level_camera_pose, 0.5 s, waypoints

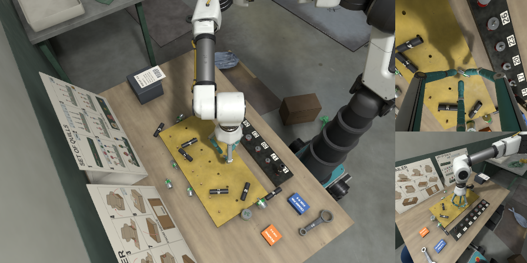R 68 890 415, 1 100 0, 91 -1 -41, 25, tips 0 -19 200, 16 9 199, -16 9 199. Base. Camera 946, -3 87 50, 100 4 0
R517722354501600500591499459025t500500500i500500500m500500500 B500500500

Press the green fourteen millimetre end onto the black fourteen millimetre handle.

R517726354500600500590500457025
